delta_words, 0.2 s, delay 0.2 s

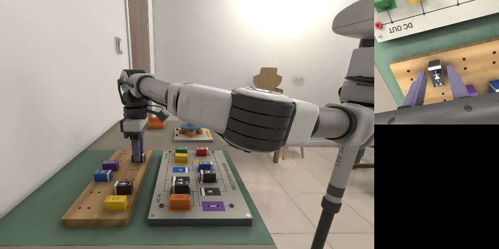R -149 264 537, -1 100 0, 2 0 -100, 37. Base. Camera 307, 0 29 96, 100 -1 0

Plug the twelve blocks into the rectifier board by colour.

R down 9 close 37 B500500500
